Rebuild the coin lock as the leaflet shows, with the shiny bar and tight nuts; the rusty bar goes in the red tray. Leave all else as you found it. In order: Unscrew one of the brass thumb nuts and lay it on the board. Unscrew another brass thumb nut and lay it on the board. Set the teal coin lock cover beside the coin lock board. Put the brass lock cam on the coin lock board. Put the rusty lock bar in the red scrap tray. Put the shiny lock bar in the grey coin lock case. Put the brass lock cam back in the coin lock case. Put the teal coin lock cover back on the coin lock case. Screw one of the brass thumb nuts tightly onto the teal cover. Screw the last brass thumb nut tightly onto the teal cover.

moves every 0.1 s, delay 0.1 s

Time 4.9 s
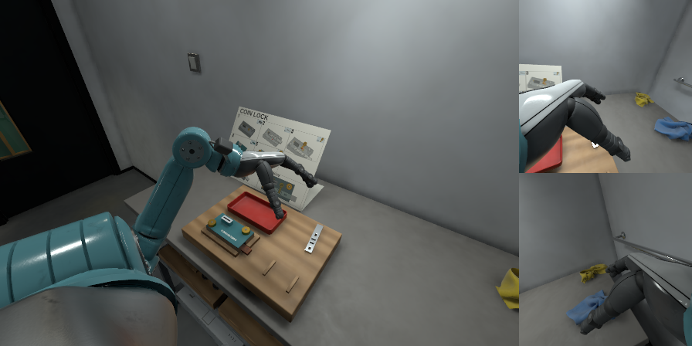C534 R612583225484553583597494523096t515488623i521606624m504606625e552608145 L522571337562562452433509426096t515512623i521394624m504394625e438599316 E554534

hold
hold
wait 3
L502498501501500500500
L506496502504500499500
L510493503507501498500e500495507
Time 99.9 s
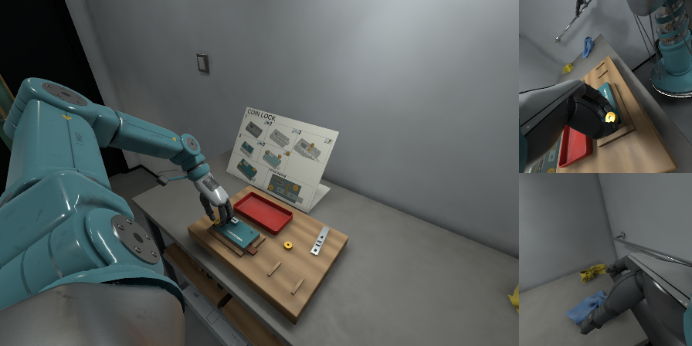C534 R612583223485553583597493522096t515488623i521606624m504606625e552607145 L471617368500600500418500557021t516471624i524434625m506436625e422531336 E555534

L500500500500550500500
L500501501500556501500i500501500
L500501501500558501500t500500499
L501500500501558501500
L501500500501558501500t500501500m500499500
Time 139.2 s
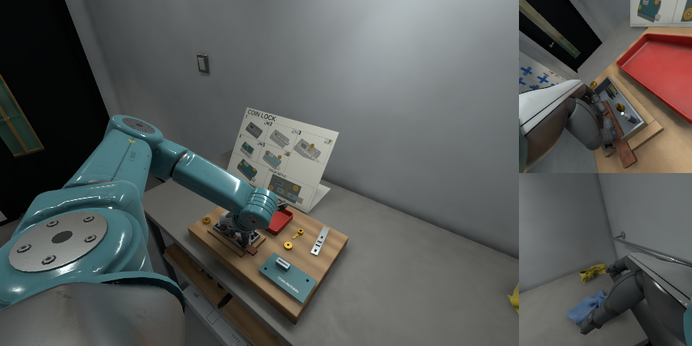C534 R612583224484553584597493522096t515488623i521606624m504606625e551608145 L484628358500600500576500435007t518469606i518438607m507456572e440546347 E555534

Lm500500497
Lt501488494m500500497
Lm500500497
hold
Lm500500497
L500501500
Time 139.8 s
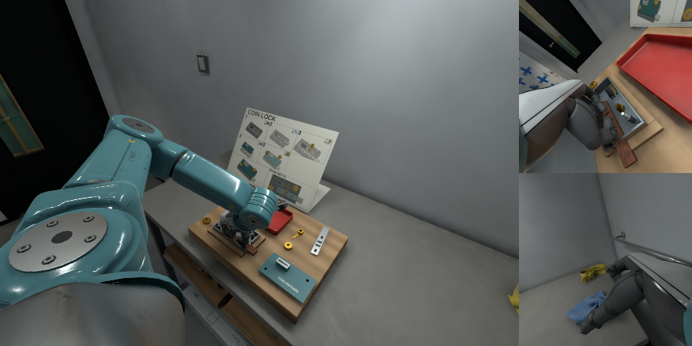C534 R612583224485553583597493522096t515488623i521606624m504606625e551608145 L484627358501600500576500435007t517469606i518438607m507456567e440546347 E555534

L500500500499501500500m500500497
L500498500
L500495500500501500500
L500492500
L500490500
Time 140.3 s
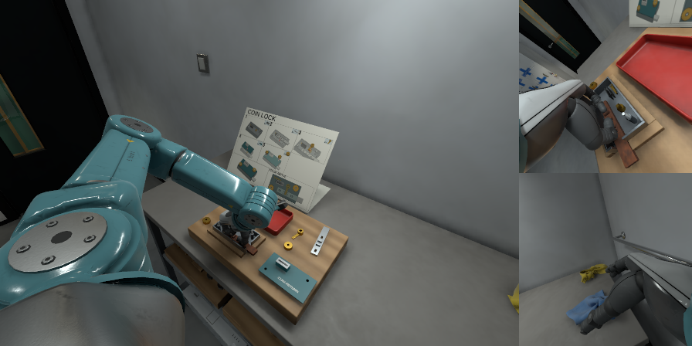C534 R612583223484553583597494522096t515488623i521606624m504606625e552608145 L484626358500600500575500434007t518469607i518439608m507456563e439546346 E555534

L500489500
L500489500
L500489500
L500488500
L501484501
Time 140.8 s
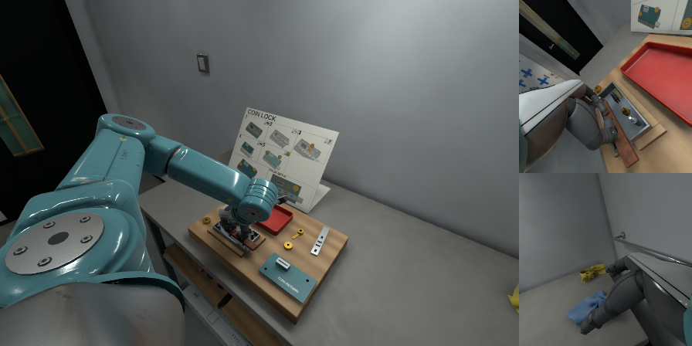C534 R612583224485553583597493522096t515488623i521606624m504606625e552608145 L484621358500600500575500434007t518469607i518439608m507456563e437545345 E555534

L502480504
L507483514499500499500
L513490525
L518495533499500499500
L520498537499499498500e521493508
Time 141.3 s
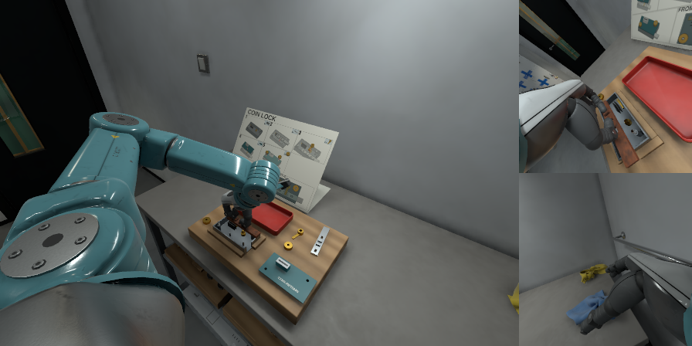C534 R612583224485553583597493522096t515488623i521606624m504606625e552608145 L488613365501600499575498434007t518469607i518439608m507456563e439543346 E555534

L520500538499499498500e523493508
L520499538499500498500e524498507
L519501535e523500506
L516503530499500498500
L510509519
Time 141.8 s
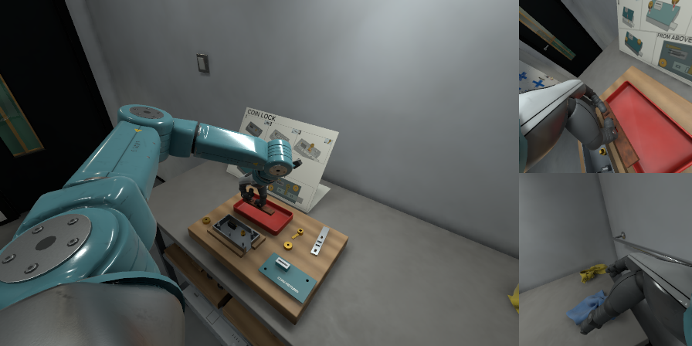C534 R612583223485553583597493522096t515488623i521606624m504606625e552608145 L498614385504600496576494435007t518469607i518439608m507456563e451541350 E555534

L504514508
L501510502
L500504500
hold
hold
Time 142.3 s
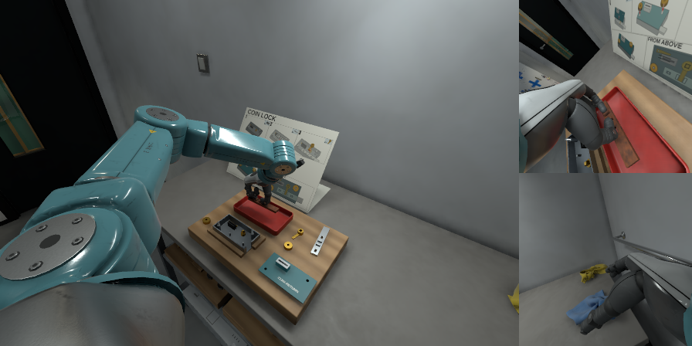C534 R612583224485553583597494522096t515488623i521606624m504606625e552608145 L500618388505600495576493435007t518469607i518439608m507456563e453543350 E555534

hold
L499508500
L498516500
L498519501
L499516501
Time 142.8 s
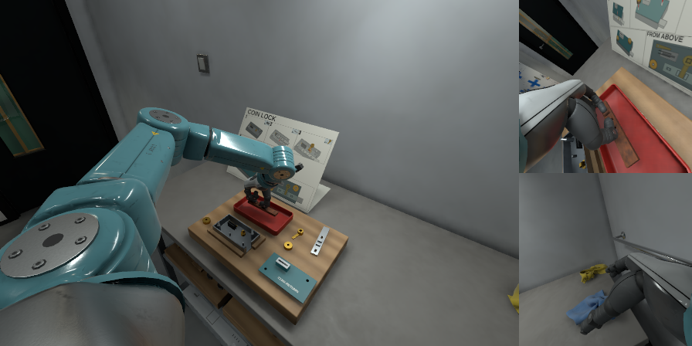C534 R612583223484553583597494522096t515488623i521606624m504606625e552608145 L500623388505600496576493435007t518469607i518439608m507456563e454544350 E555534

L499512500
L499508499
L500504499
L500501500
hold
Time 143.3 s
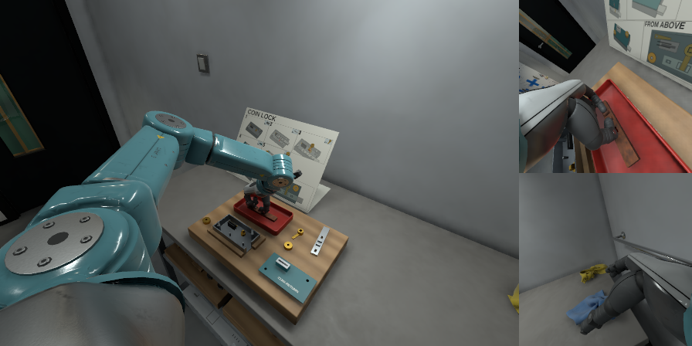C534 R612583224485553583597493522096t515488623i521606624m504606625e552608145 L500627388505600496576493435007t518469607i518439608m507456563e455546351 E555534

hold
L500500500500499500500t500493496i501506497
Lt501500500i500501500
Lt500501500i500499500
L500498500t500502500i500498500
L500488500t500503500i500497500
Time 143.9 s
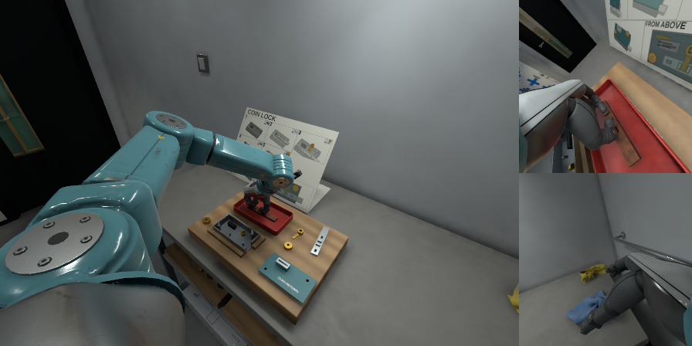C534 R612583224485553583597494522096t515488623i521606624m504606625e552608145 L500627388505600496576494436008t518470607i518438608m507456563e455546351 E555534

L503479497500497500500t499503500i499496500m500501504
L515479488500484501500m500500506
L529486478499469502500t499500499m500501507
L540494471499458503500i500499500m500500506e559503501
L544498467499452504500m500500505e565507496
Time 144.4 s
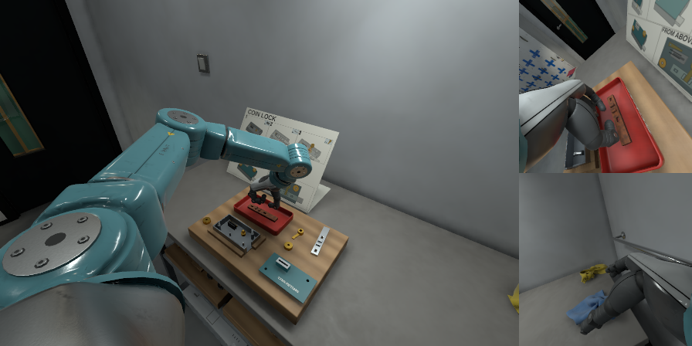C534 R612583224485553583597494522096t515488623i521606624m504606625e551608145 L510619381505600497595495470012t517472607i517434608m507457571e468545351 E555534

L545499465499450504500e564512491
L545500464499450504500e559511486
L545500465500450503500e552510483
L545500466500451503500e545512481
L542501468499454503500
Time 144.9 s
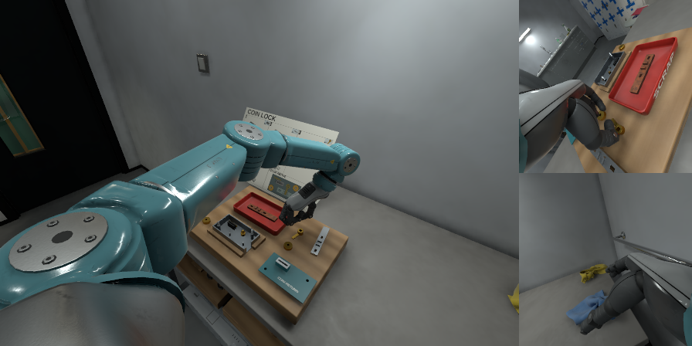C534 R612583224485553583597493522096t515488623i521606624m504606625e552608145 L533618362500600498582501557012t517472606i517434608m507457574e497550344 E555534

L537503472499459503500
L523509483500473502500
L510514493500488500500
L502511499
L500504500
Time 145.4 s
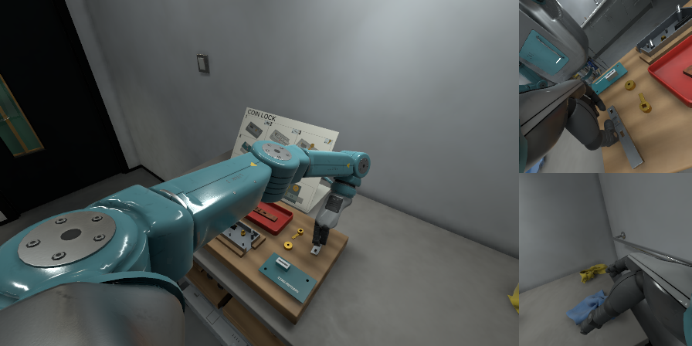C534 R612583223485553583597494522096t515488623i521606624m504606625e552608145 L544623354498600497552504585012t517472606i517434608m507457574e506556338 E555534

hold
hold
hold
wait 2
L500506500
L500512501
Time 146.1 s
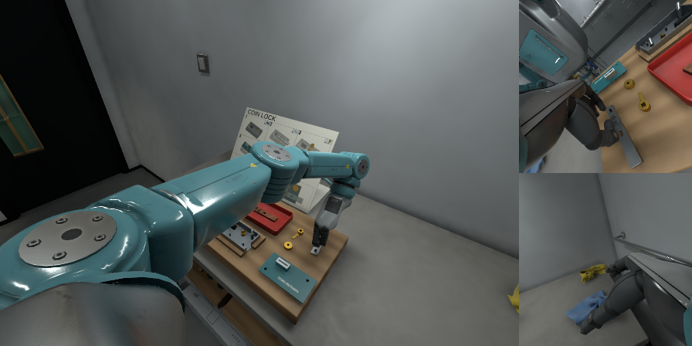C534 R612583224485553583597493522096t515488623i521606624m504606625e552608145 L544624354498600497553503585012t517472606i517434608m507457574e506556338 E555534

L500512500
L500509500
L500508500
L500507501
L500504500
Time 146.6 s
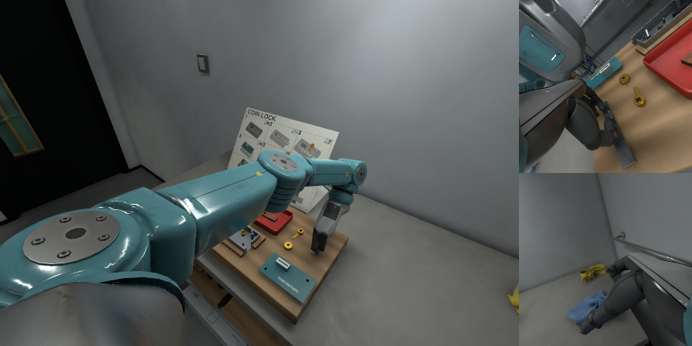C534 R612583223485553583597494522096t515488623i521606624m504606625e552608145 L544629354498600497553504585012t517472606i517434608m507457574e509560335 E555534

L500502500
hold
hold
Lt500498501i500503500
Lt500496500i500505500
hold
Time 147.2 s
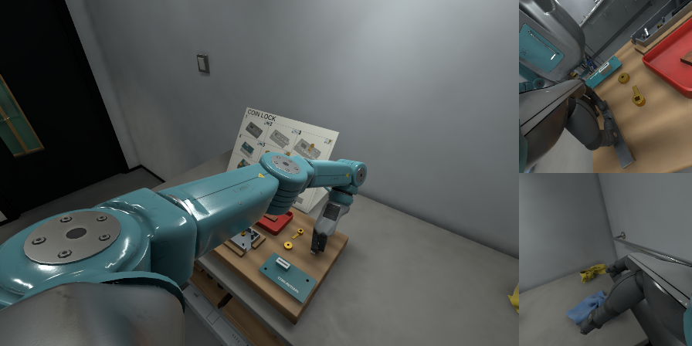C534 R612583224485553583597493522096t515488623i521606624m504606625e552608145 L544629354498600497553503585010t517471606i518435608m507457574e509560335 E555534

Li500505500
Lt500500501i500500501
Lt501499499i501503498m500500499
Lt501495498i501506497m500500497
Lt501492496i502509495
L500501500m500500497
Lt501491496i502510495m500500497
Lm500500497
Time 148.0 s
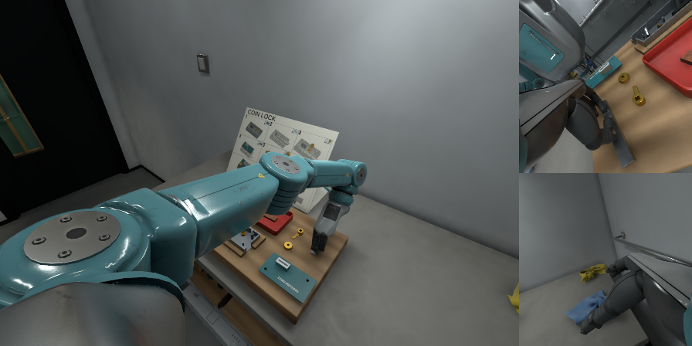C534 R612583224484553583597494522096t515488623i521606624m504606625e552608145 L544629354498600497553503585006t518468606i519438607m507457570e509560335 E555534

Lm500500497
hold
Lm500500497
L499499500
L499496500m500500497
L500492500
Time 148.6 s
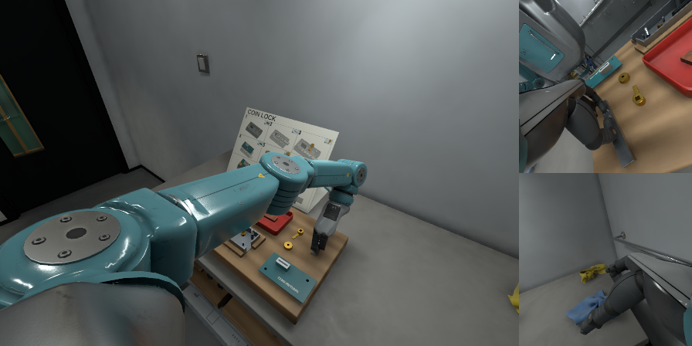C534 R612583223484553583597494522096t515488623i521606624m504606625e551608145 L544629354498600497553503585006t518468606i519438608m507457565e508559336 E555534

L500490500
L500490500m500499499
L500491500
L501490500
L500490500
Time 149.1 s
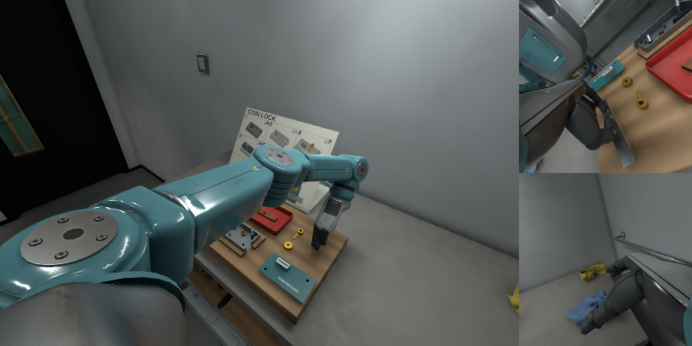C534 R612583223485553583597493522096t515488623i521606624m504606625e552608145 L544624354498600497553503585007t518468606i519438607m507456563e506556338 E555534

L500493500
hold
hold
L500499500
hold
L500498500
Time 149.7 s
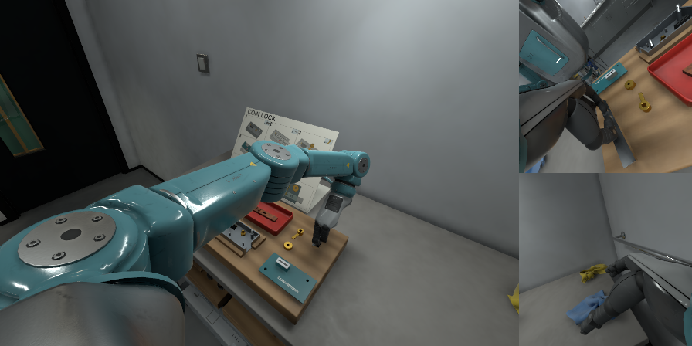C534 R612583223484553583597494522096t515488623i521606624m504606625e552608145 L544622354498600497553503585007t518468606i519438607m507456563e506555339 E555534

L500491500
L499483500500501500500
L494482500501505500500
L488486500502510500500
L481492501502515500500
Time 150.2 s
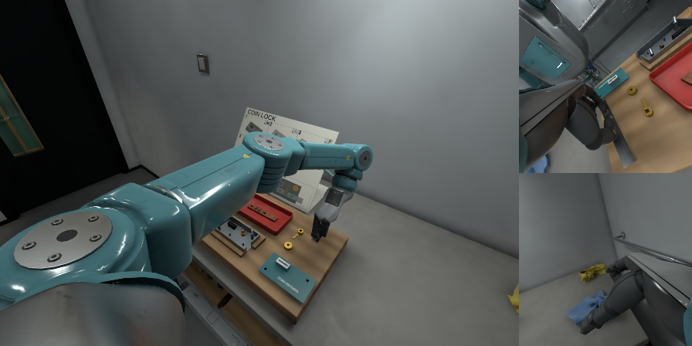C534 R612583223484553583597493522096t515488623i521606624m504606625e552608145 L542615354498600499559502581007t518468607i519438607m507456563e501551342 E555534

L476498501503519500500
L474500502503521500500
L473500501503522500500
L473499501504523500500
L472499501504523500500
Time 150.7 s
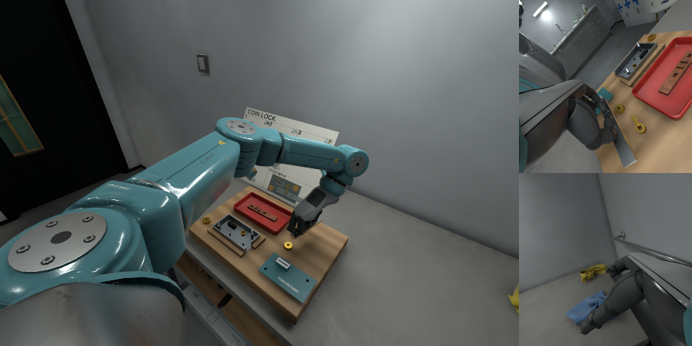C534 R612583223484553583597494522096t515488623i521606624m504606625e551608145 L528615355499600505585498553007t518468607i519438607m507456563e487547348 E555534

L473500501503522500500
L473500502503522500500e475491506
L473500501503522500500
L472499501504522500500
L472499501504522500500
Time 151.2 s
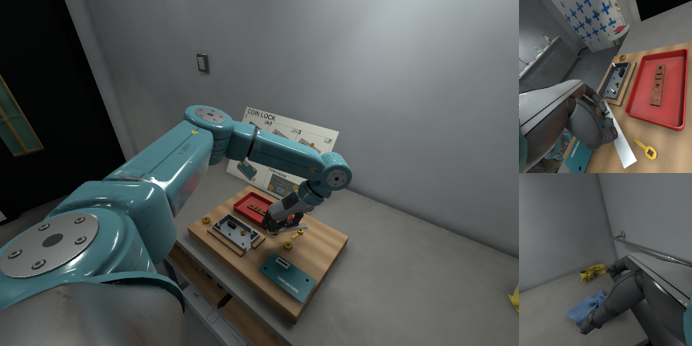C534 R612583223484553583597494522096t515488623i521606624m504606625e552608144 L514614356504599512599495514007t518469607i519438607m507456563e472542351 E555534

L472500502504522501500t501490494i501510496m500499500
L473500502503522501500
L473500502503522500500
L473500502504522500500
L472500501504522500500
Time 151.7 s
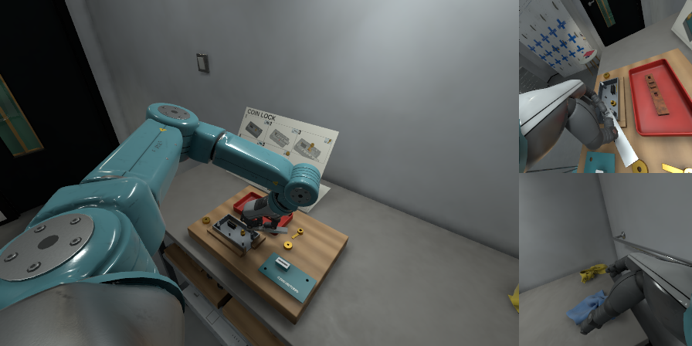C534 R612583223484553583597494522096t515488623i521606624m504606625e552607144 L499614357509598516596495473007t519468607i518438608m507455563e455542351 E555534

L472500501504522500500
L473500502503521500500
L475500502503519500500
L479500501503517500500
L485505500502512500500
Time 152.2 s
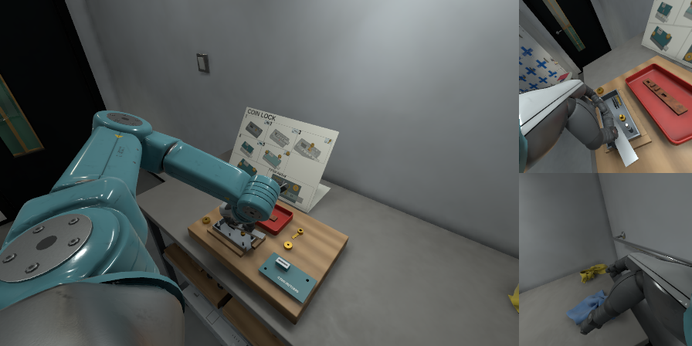C534 R612583223484553583597494522096t515488623i521606624m504606625e552608144 L486614358515597517580498440007t519468607i518438608m507455563e433544344 E555534

L492510500501506500500
L497513500
L499513500500501500500
L500508500
hold
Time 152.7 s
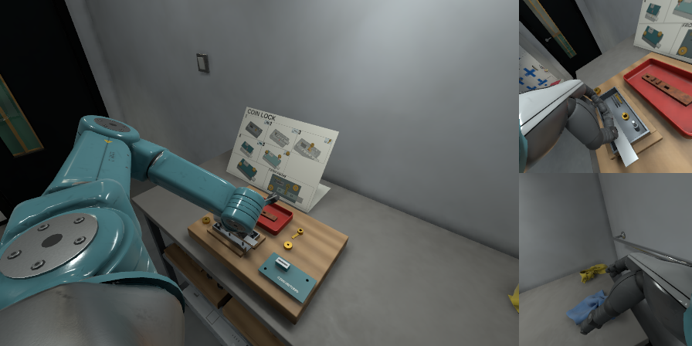C534 R612583223484553583597494522096t515488623i521606624m504606625e552608144 L484620358516597517576498435007t519468606i518438608m507455563e431545343 E555534

hold
hold
hold
Lt500490495
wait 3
L500502500500502500500
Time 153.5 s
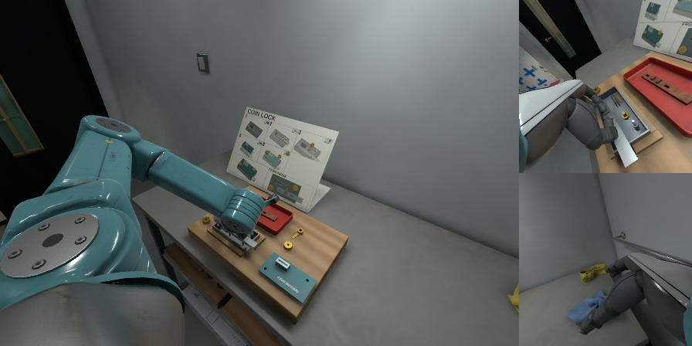C534 R612583223485553583597494522096t515488623i521606624m504606625e552608144 L484620358516597517576498435007t518468607i518438608m507455563e431545343 E555534

L500504500501503500500
L500504500501503500500
L500503500500501500500
L500502499
L499501498
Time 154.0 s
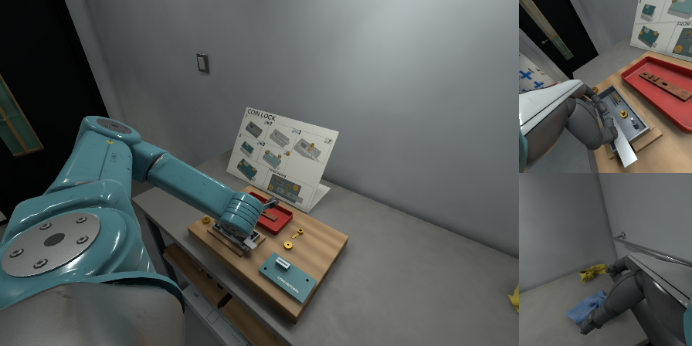C534 R612583223484553583597494522096t515488623i521606624m504606625e552607145 L484622358517597517574499433007t518468606i518438609m507455563e431545343 E555534

L498500498499500501500
L498500498498500502500
L499501499497500503500t499491495
L500501500496500504500
L500502501494500505500
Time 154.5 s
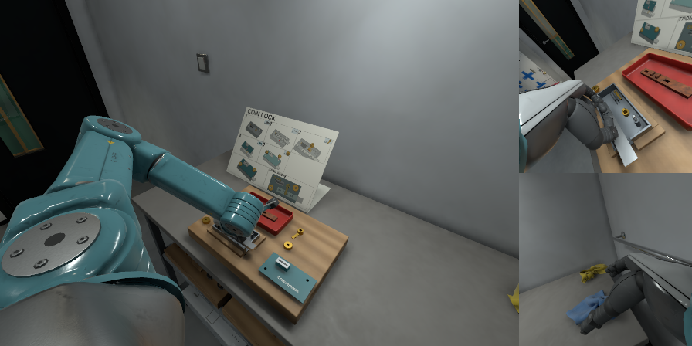C534 R612583223485553583597494522096t515488623i521606624m504606625e552608145 L484622357514598514574499433007t519468606i518438609m507455563e432545343 E555534

L501502501493500506500
L501502501494500505500
L502501501496501504500
L502502502496501503500
L502502502497500503500
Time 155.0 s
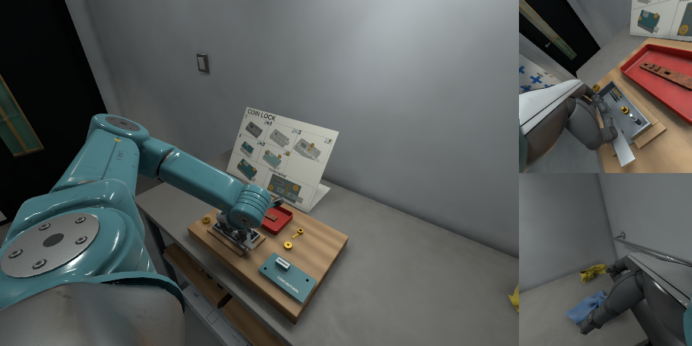C534 R612583223485553583597493522096t515488623i521606624m504606625e552608145 L484623358505600504574499433007t518468606i518438609m507455563e435545345 E555534

L502502502498500502500
hold
Li502511493
hold
hold
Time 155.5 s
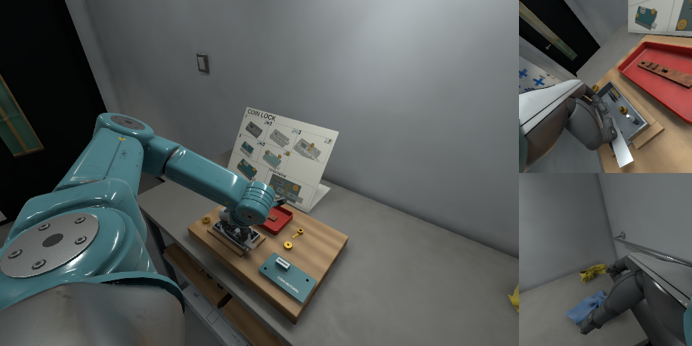C534 R612583223484553583597494522096t515488623i521606624m504606625e552608145 L484623358503600501574498433007t517468605i518438609m507455563e437545346 E555534

L499498500
L499494499501500499500
L500493500503499498500
L500495500505498497500
L500497499508498494500
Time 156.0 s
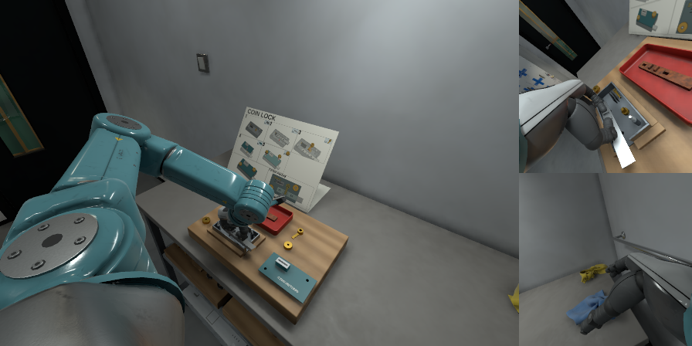C534 R612583223484553583597494522096t515488623i521606624m504606625e552608145 L484621358505600504574499433007t517468606i518438608m507455563e435545345 E555534

L499497499511498493500
L499497499510498494500
L500498499507498495500
hold
hold
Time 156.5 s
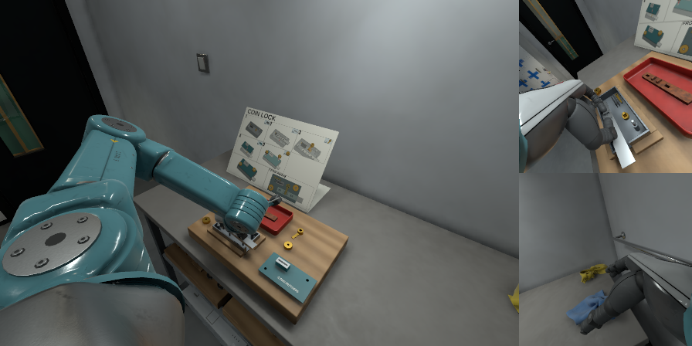C534 R612583223484553583597494522096t515488623i521606624m504606625e552608144 L484620358514597519577501436007t517468606i518438608m507455563e433545344 E555534

hold
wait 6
L500502500
L499504500500501500500
L499505500
L500504500
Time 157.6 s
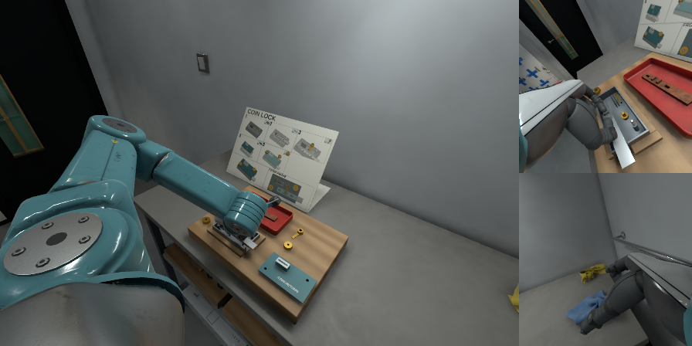C534 R612583223484553583597494522096t515488623i521606624m504606625e552608144 L484621358515597519576501435007t517468606i518438608m507455563e433546344 E555534

L500502499
L499501498
L498500498500500501500
L498500498499500502500
L499501499497500503500
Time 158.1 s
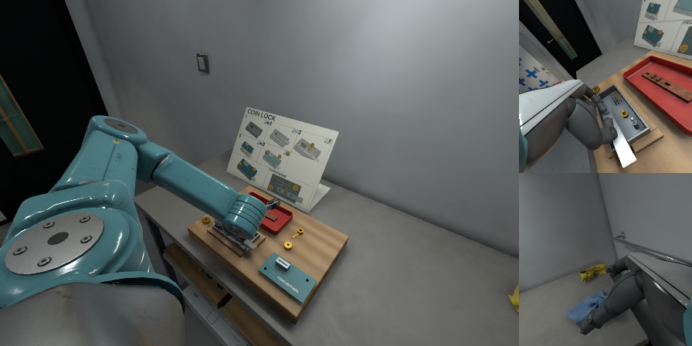C534 R612583223485553583597494522096t515488623i521606624m504606625e552607145 L484622358514597519576502435007t518468606i518438608m507455563e433546344 E555534

L500501500495500504500
L500502500494500505500
L500502500493500506500
L501502501494500505500
L501502501496500504500
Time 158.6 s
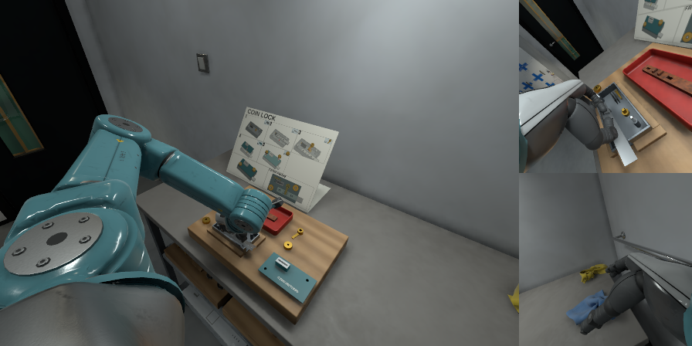C534 R612583223485553583597494522096t515488623i521606624m504606625e552607145 L484623358506599509576501435007t518468606i518438608m507455563e436545345 E555534

L502502502497500503500
L502502502497500503500t498492496i502511494
hold
L501502501
hold
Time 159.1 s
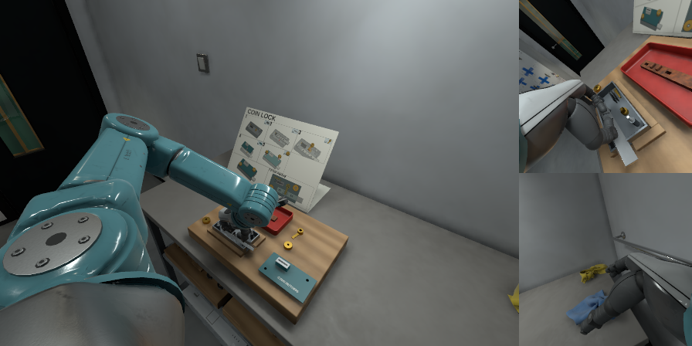C534 R612583223484553583597494522096t515488623i521606624m504606625e552608145 L484623358501600504576502435007t518468606i518438608m507455563e439545346 E555534

hold
L500502500499501500500
hold
L500502500500500500500
hold
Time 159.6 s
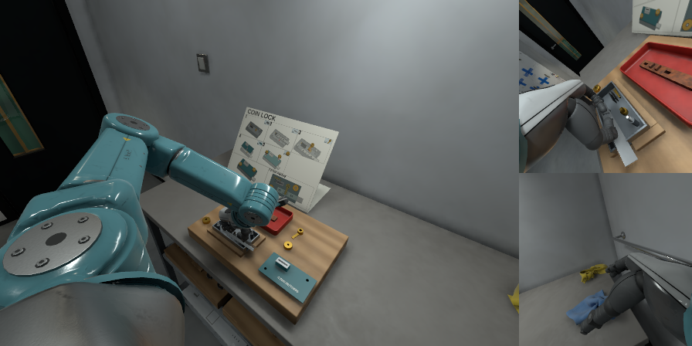C534 R612583223484553583597494522096t515488623i521606624m504606625e552608145 L484623358501600503576501435007t518468606i518438608m507455563e439545346 E555534

hold
L500498500
L500495500
L500494500502500498500
L499495500505500495500
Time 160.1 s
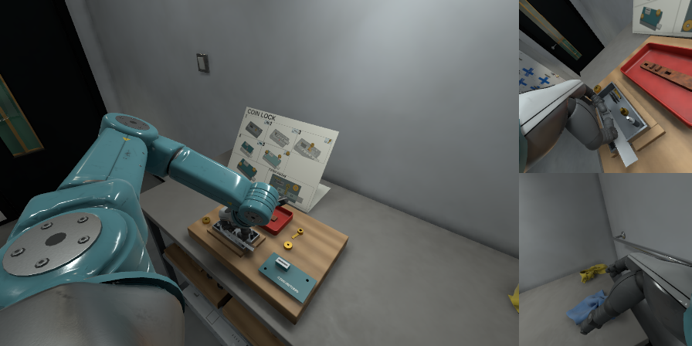C534 R612583223484553583597494522096t515488623i521606624m504606625e552607144 L484622358501600503576502435007t518469607i518439607m507455563e438545346 E555534

L499496499508500493500
L499496499510500492500t499490494i502509496
L499497499508500493500
L499498499506500494500
hold
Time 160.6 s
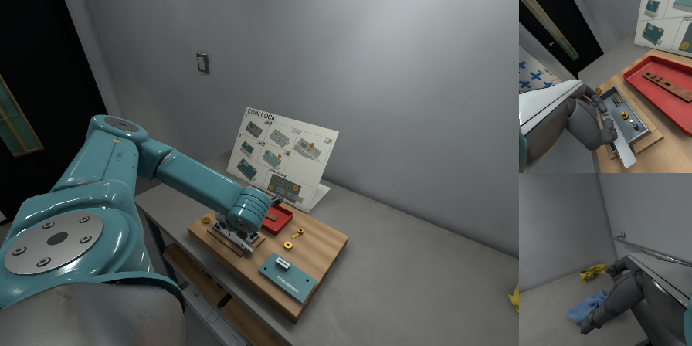C534 R612583223484553583597493522096t515488623i521606624m504606625e552607145 L484620358513598517577501436007t517469607i519439608m507455563e433545344 E555534

hold
hold
hold
hold
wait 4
L500496500
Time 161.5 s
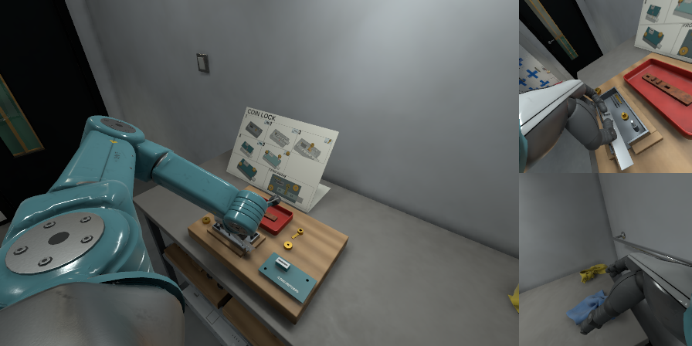C534 R612583223484553583597494522096t515488623i521606624m504606625e552608145 L484620358514597519576501436007t516469607i519439608m507455563e433545344 E555534

L500492500
L500490500500499500500
L501492499500498500500
L502495498500495500500
L503498497500491499500t502490494i501509496
